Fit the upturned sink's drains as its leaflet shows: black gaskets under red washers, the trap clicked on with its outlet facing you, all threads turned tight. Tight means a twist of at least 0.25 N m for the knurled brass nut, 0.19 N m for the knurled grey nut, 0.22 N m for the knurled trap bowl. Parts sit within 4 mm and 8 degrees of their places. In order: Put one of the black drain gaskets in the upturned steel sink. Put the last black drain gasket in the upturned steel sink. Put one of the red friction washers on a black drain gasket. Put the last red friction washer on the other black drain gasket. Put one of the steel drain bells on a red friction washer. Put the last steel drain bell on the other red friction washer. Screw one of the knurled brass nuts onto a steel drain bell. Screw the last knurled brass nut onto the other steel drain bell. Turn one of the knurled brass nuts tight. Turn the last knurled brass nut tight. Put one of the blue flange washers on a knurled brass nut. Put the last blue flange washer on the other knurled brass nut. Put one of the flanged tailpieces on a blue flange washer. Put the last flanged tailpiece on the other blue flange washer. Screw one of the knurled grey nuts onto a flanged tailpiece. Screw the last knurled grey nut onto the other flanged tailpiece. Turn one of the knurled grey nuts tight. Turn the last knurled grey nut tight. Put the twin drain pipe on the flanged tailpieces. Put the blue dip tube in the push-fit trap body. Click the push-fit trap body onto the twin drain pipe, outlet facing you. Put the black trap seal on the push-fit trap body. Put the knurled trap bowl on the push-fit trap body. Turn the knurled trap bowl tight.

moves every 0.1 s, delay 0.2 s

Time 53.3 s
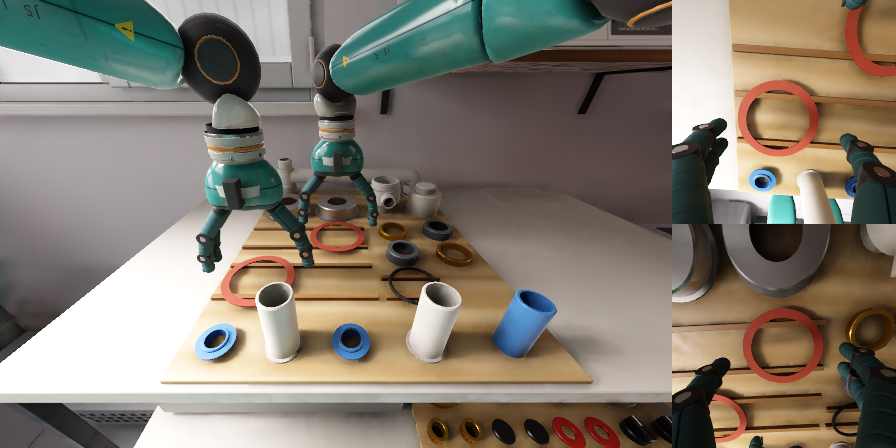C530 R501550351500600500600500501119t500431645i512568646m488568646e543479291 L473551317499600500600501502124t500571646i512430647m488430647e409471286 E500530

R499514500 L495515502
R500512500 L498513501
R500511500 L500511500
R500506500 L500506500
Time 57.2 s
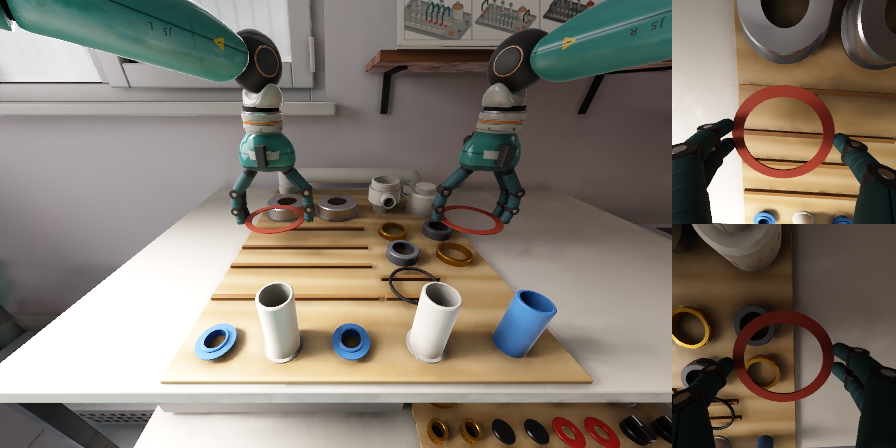C530 R563546348501600500600499501107t500436646i512560647m488560646e599473283 L473548346499600500600501501107t500563646i512438647m488438647e425473292 E500530

hold
B500499500
B500497500
B500496500
B500495500
B500493500
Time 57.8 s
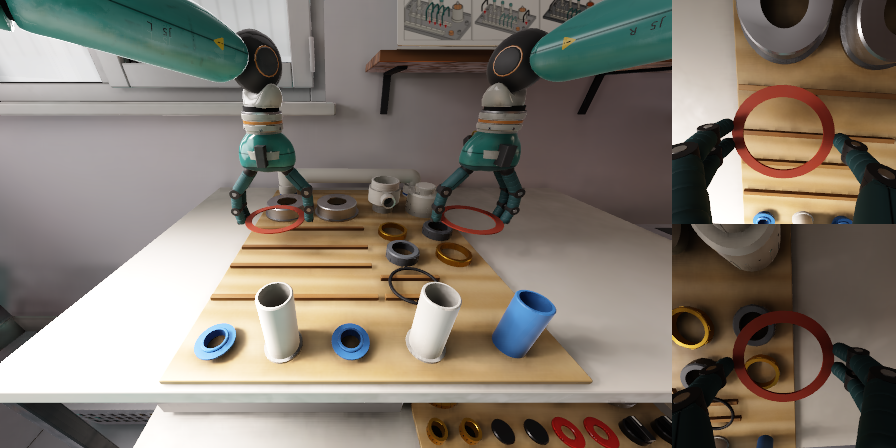C530 R564546348501600500600499501107t500436646i512560647m488560646e599473283 L473548346499600500600501501107t500563646i512438647m488438647e426472292 E500530

B500491500
B500490500
B500489500
B500488500
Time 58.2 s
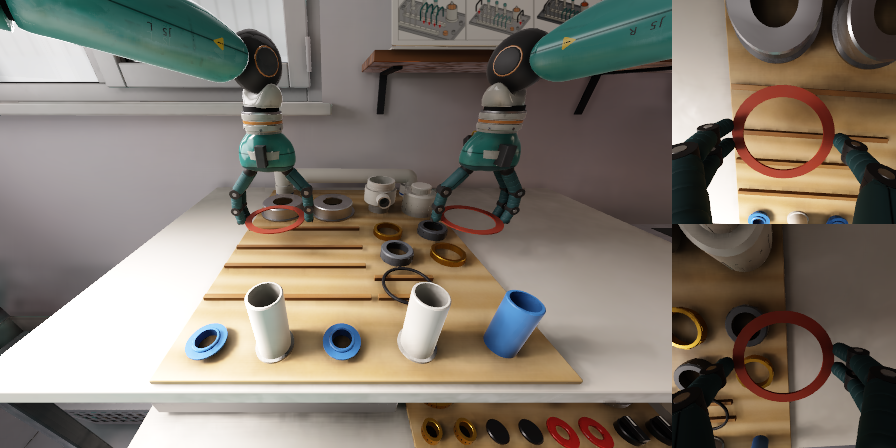C530 R564546348501600500600499501107t500436646i512560647m488560646e599473283 L473548346499600500600501501107t500563646i512438647m488438647e425472292 E500530

B500487500
B500485501
B500484501
B500483500
